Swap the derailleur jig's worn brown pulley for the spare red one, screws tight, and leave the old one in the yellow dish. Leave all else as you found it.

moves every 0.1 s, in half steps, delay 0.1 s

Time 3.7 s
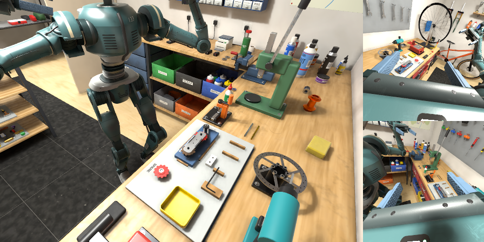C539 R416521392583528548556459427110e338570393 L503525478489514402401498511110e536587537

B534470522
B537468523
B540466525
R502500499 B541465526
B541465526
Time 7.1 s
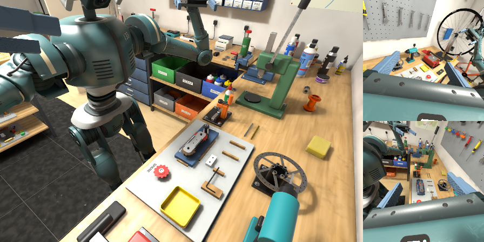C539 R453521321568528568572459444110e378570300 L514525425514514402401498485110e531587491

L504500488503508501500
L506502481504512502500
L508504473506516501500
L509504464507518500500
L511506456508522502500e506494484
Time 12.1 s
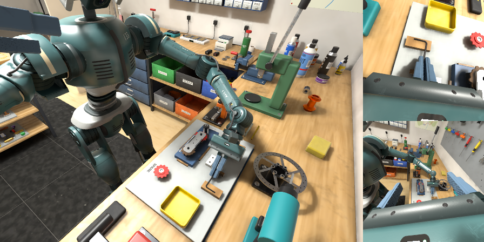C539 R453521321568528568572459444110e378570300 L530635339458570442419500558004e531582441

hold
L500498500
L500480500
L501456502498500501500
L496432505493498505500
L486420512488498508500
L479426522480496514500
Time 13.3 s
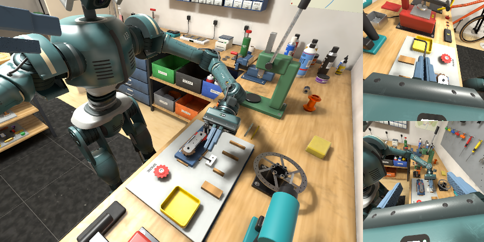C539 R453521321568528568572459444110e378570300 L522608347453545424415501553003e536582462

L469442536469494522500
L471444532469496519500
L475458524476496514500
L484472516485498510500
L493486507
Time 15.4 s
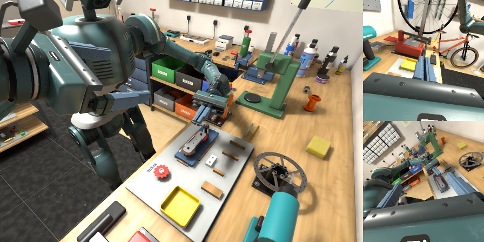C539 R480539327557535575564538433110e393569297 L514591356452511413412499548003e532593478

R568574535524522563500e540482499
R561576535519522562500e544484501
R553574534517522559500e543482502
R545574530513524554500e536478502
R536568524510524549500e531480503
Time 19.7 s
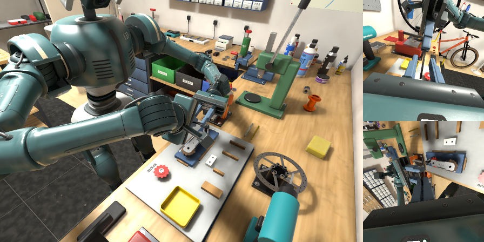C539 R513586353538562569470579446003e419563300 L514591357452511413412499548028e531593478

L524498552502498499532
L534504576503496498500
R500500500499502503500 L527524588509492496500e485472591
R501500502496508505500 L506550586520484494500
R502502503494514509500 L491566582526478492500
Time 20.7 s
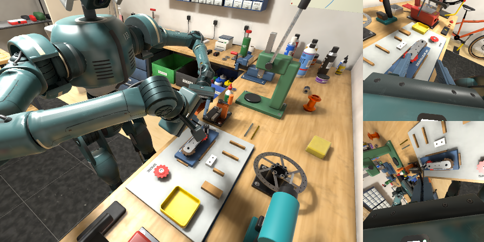C539 R513587355540574554446566448003e420557300 L517613396478541412403498524060e521576516

R500506507489528520500e517458510 L497522524508494497500
R500506507488526521500
R499504506489526522500
R499504506490526521500
R499504506489526520500
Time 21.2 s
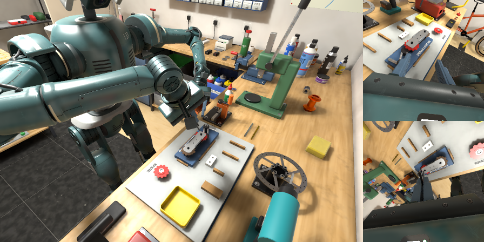C539 R513589357535587536422548459003e425546303 L516617400482546413402499519060e518572520

R498504508489526520500
R498504508489526520500
R497504507490526521500
R496504508490526521500
R496504508489526520500
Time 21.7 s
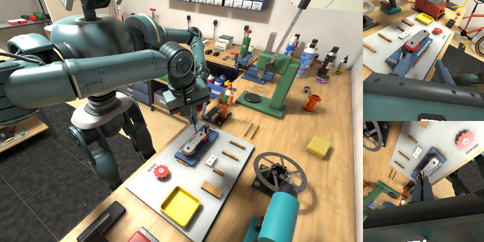C539 R512590359524595520407528477003e433538309 L516617400482546413402499520060e519572520

R496504508489526520500
R496504508489526520500
R497504507489526520500
R497502509490526521500
R496512508491522518500
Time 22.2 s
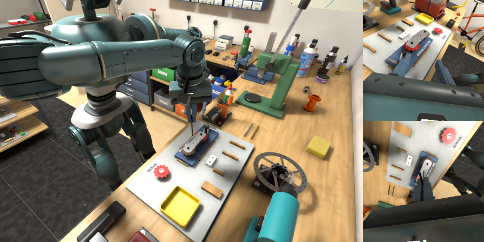C539 R511591361508600505400508499003e442533317 L516617400482546413402499520060e519572520

R499530506494514512500
R499540503497508507500
R498540501
R500528500
R500512500
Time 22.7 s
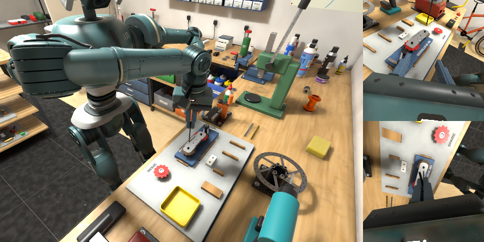C539 R511599362500600501400500509003e447534321 L516617400482546413402499520060e519572520

hold
hold
R500500500
R499506498
R499518496498500501500
R499524496
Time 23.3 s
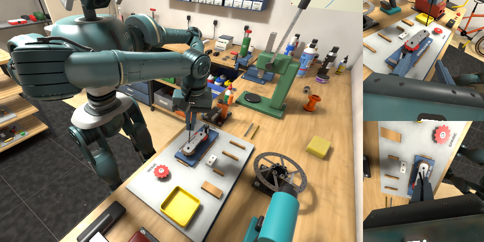C539 R511601362500600501400500509003e447535321 L516617400482546413402499520060e519572520

R499522498
R500516500
R500510500
R500508500
R500508500
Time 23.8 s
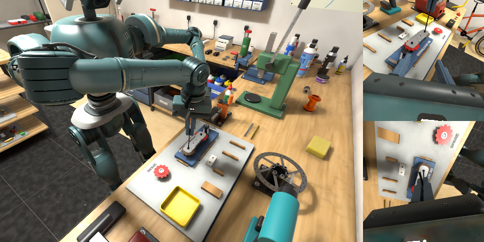C539 R511606361500600500400500509003e448537321 L516617400482546413402499520060e519572520

R500506500
hold
R500502500
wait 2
R500502500499452498500
R500504500497406499500
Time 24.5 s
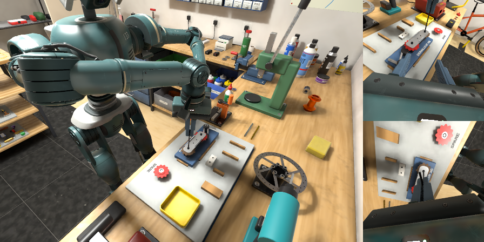C539 R511607361500600500400500505003e448538321 L516617400482546413402499520060e519572520

R502504499498390501500e501512497
R501504497498388501500
R501504497500388500500
R499504498500388500500
R499504498498388501500
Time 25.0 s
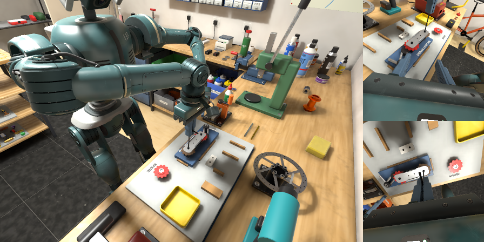C539 R511607361500600500444501417003e448541320 L516617400482546413402499520060e519572520

R499504498498388501500
R501504497498388501500
R501504497498388501500
R501504497498388501500e502508499
R499504498498388501500
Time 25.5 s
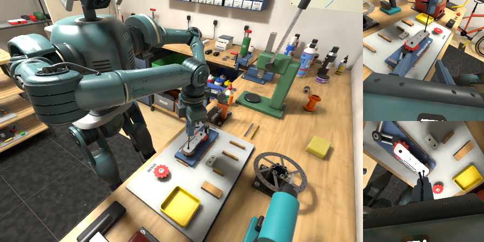C539 R511607362500600500545500411003e449545319 L516617400482546413402499520060e518572520

R499504498498390501500
R499504496500390500500
R499504496500388500500
R501504497498388501500
R501504497497388499500
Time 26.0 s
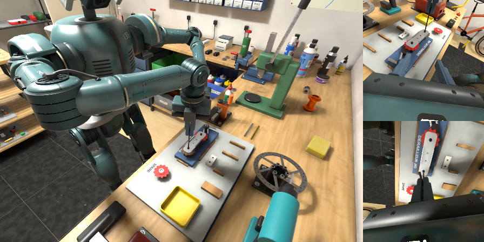C539 R511606362500600501600500494003e449548318 L516617400482546413402499520060e519572520

R501504497497388499500
R501504497497388499500e500502500
R501504497498388501500
R501504497498388501500
R501504497498388501500
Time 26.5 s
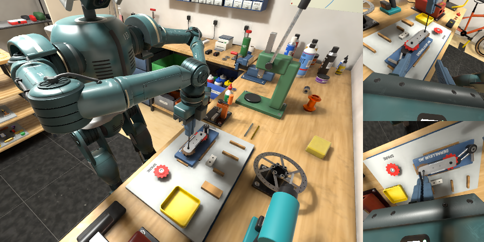C539 R510606362500600500555500583003e449550318 L516617400482546413402499520060e519572520

R501504497500388500500
R501502497500396500500
R501496497499434498500
R501490497499484498500
R500488500500546500500
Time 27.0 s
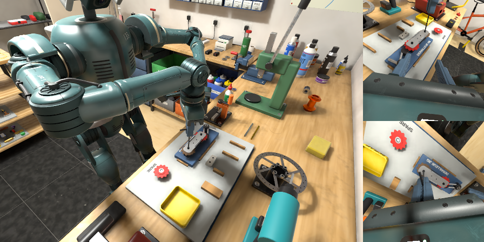C539 R510606361500600500478500598003e449552317 L516617400482546413402499520060e519572520

R500494500500594500500e503484505
R501500502500614500500
R500500500500618500500
R500500500500618500500
R500500500502618499500
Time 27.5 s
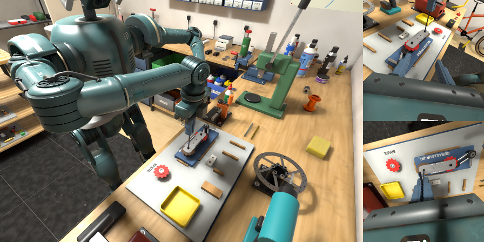C539 R510605361500600500564500577003e449549318 L516617400482546413402499520060e518572520

R501500502502618499500
R500500500500616500500e499486503
R500500500500618500500
R500498500499618498500
R500500500500618500500
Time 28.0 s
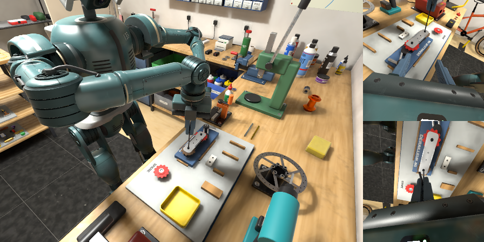C539 R511605361500600500597500477003e449546318 L516617400482546413402499520060e519572520

R500500500502618499500
R502500499502618499500e501484504
R500500500500618500500
R500498500500618500500
R500500500500618500500
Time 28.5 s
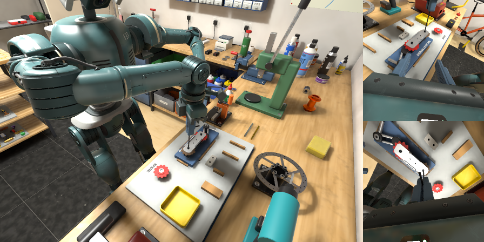C539 R511605361500600500523500403003e449543319 L516617400482546413402499520060e519572520

R502500499499618498500
R500500500499618498500
R498500501502618499500e499480506
R500500500502618499500
R500500500500618500500
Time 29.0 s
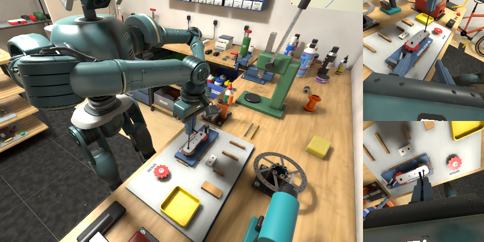C539 R511605361500600500423500436003e448539320 L516617400482546413402499520060e518572520

R500500500500618500500
R500498500502618499500
R500500500502610499500
R500504500500568500500
R500508500500524500500
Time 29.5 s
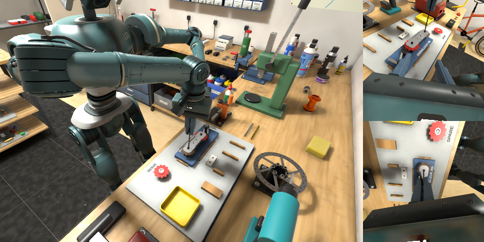C539 R511605361500600500406500534003e448534322 L516617400482546413402499520060e519572520

R500508500
R499508498
hold
R500510500
hold
hold
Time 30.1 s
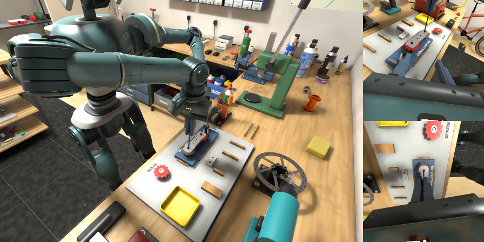C539 R511606361501600500408501538003e448534322 L516617400482546413402499520060e519572520

R499504498
R499498498
hold
R498498501
R498500501
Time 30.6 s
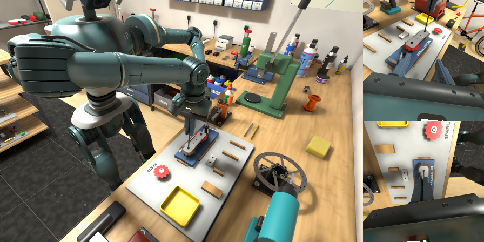C539 R510606361500600500408500538003e448534322 L516617400482546413402499520060e519572520

R500504500
R500506500
R500508500
hold
hold
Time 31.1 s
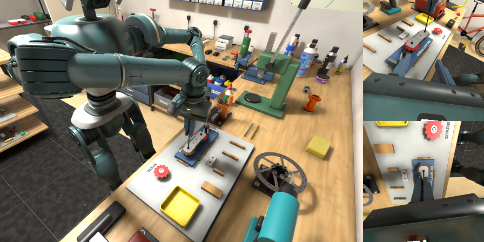C539 R510606361501600500408501538003e448535322 L516617400482546413402499520060e519572520

R500504500498452501500
R500504500498402501500
R499504498498382501500e501516494
R499504498501380502500
R499504498499380503500
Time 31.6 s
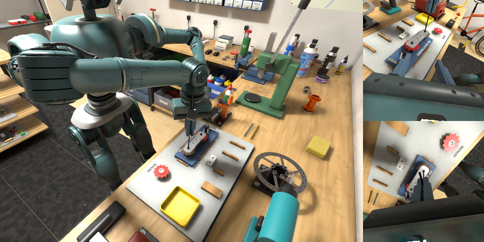C539 R511606361501600500404501471003e448537321 L516617400482546413402499520060e519572520

R499504498498382501500
R499504498498382501500
R499504498498380501500
R499504498498380501500
R499504498498380501500e501510497
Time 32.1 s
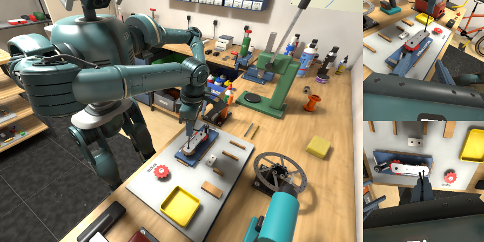C539 R511606361501600500484500401003e448542319 L516617400482546413402499520060e519572520

R499504498498382501500
R499504498498382501500
R499504498498380501500
R499504498498380501500
R498504497498380501500
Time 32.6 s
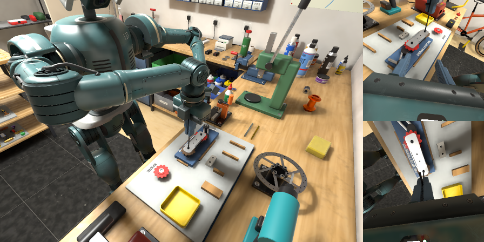C539 R511606362501600500581499442003e449545318 L516617400482546413402499520060e519572520

R498504497498382501500
R499504496498382501500
R501504497497380502500e500504500
R501504497498380501500
R501504497498382501500
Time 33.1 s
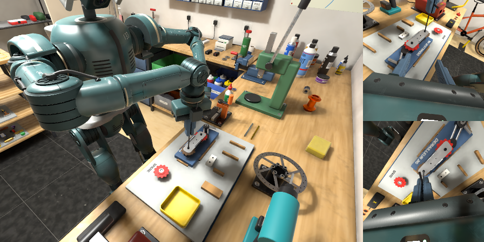C539 R510606362500600500588500547003e449548318 L516617400482546413402499520060e519572520

R499504498498382501500
R499504498497380499500
R499504498498380501500
R501502497498388501500
R499496498498430501500
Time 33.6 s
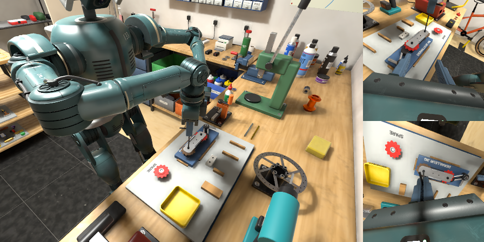C539 R510606361500600500498500600003e449551317 L516617400482546413402499520060e519572520

R499490498500482500500
R499488498500544500500e498484501
R500494500500594500500
R501500502500614500500
R501500502500618500500
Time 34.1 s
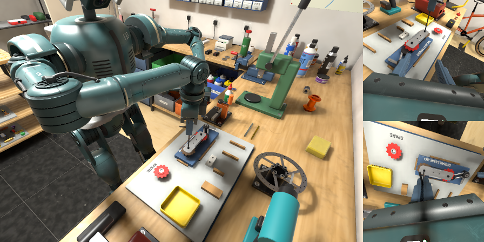C539 R510605361500600500524500597003e449549318 L516617400482546413402499520060e519572520

R500500500502618499500
R500500500502618499500
R500500500500618500500e499486503
R500500500500618500500
R500500500502618499500
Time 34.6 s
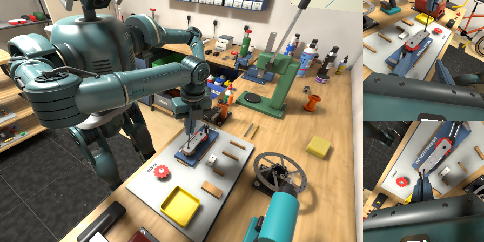C539 R510605361500600500598500521003e449547318 L516617400482546413402499520060e519572520

R500500500502618499500
R500500500500618500500
R501500502500618500500e502482506
R502500499500618500500
R502498499499618498500
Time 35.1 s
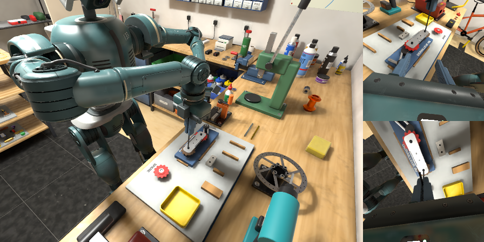C539 R511605361500600500563500422003e448544319 L516617400482546413402499520060e519572520

R500500500500618500500
R500500500502618499500
R500500500502618499500e499480506
R499500498500618500500
R500498500500618500500
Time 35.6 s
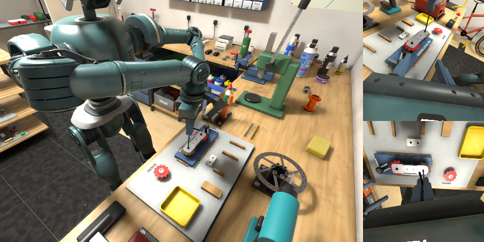C539 R511605361500600500458500409003e448540320 L516617400482546413402499520060e519572520

R500500500500618500500
R500500500500618500500
R500500500500618500500
R500498500500618500500
R500500500502610499500e498476511
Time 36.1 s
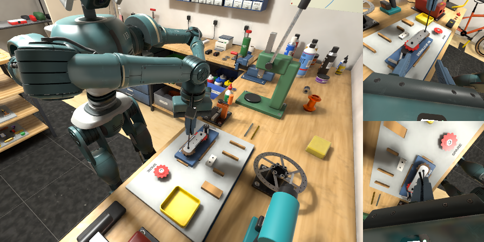C539 R510605361500600500400500497003e448535321 L516617400482546413402499520060e519572520

R500504500502568499500
R498508501500524500500
R500510500
R500508500
R500506500
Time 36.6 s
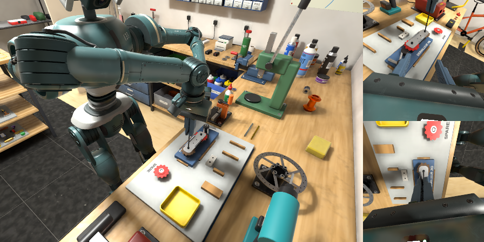C539 R510606361500600500408500538003e448532323 L516617400482546413402499520060e519572520

hold
hold
R500504500500450500500
R500504500500402500500
R500504500500384500500
R499504498498380501500
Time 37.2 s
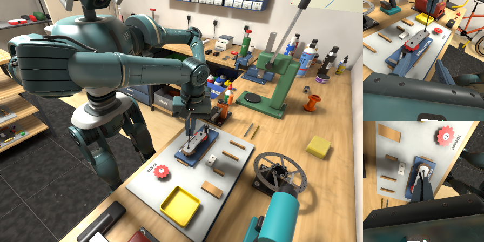C539 R511606361500600500400500493003e448534322 L516617400482546413402499520060e519572520

R499504498498380501500
R499504498498380501500
R499504498498380501500 L500500500
R499504498498380501500
R499504498498380501500
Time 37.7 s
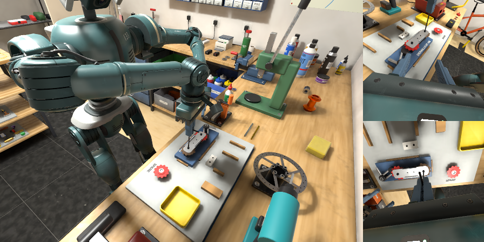C539 R511606361501600500462500408003e448540320 L516617400482546413402499520060e518572520

R499504498498380501500e499510496
R499504498498380501500
R499504498498380501500
R499504498498380501500
R499504498498382501500
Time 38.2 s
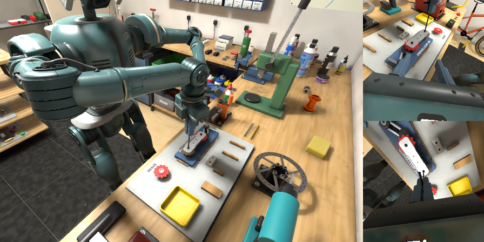C539 R511606362501600500566499425003e448544319 L516617400482546413402499520060e518572520

R498504497498380501500
R498504497498380501500
R499504496498380501500
R501504497497380502500e504508502
R501504497497380502500
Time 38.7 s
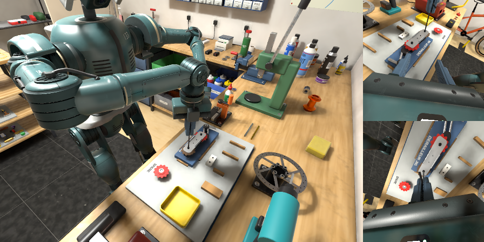C539 R510606362501600501597499526003e448548318 L516617400482546413402499520060e518572520

R501504497498380501500
R499504496500380500500
R499504498500382500500
R499504498497380499500e499504498
R499502498497388499500
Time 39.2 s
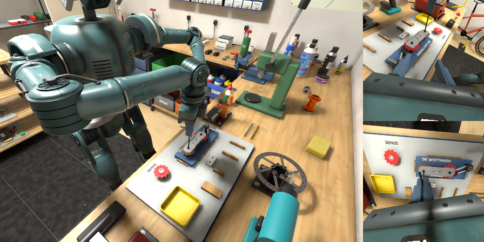C539 R510606361500600500520500598003e449550317 L516617400482546413402499520060e518572520

R501496497498430501500
R501490497498482501500
R500488500500546500500
R500494500500594500500
R500500500500612500500
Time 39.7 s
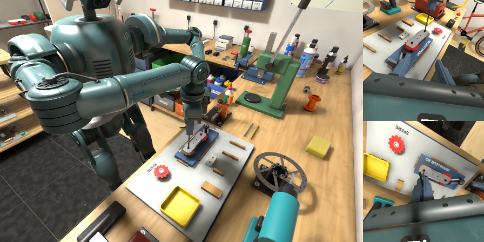C539 R510604361500600500503500600003e449550317 L516617400482546413402499520060e518572520

R500500500500616500500e498486501
R501500502502618499500
R501500502502618499500
R500500500500618500500
R500500500500618500500
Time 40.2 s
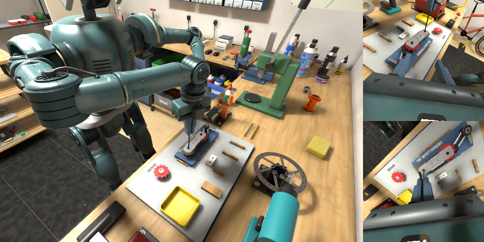C539 R510605361500600500590500543003e449547318 L516617400482546413402499520060e518572520

R500500500499618498500e497482502
R500500500499618498500
R500500500502618499500
R500500500502618499500
R500500500502618499500
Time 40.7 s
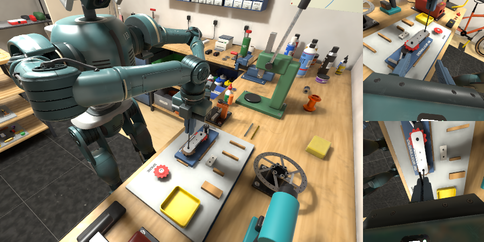C539 R510605361500600500578500438003e448544319 L516617400482546413402499520060e518572520

R500500500500618500500
R500498500500616500500e500480507
R502498499500618500500
R500500500502618499500
R500500500502618499500
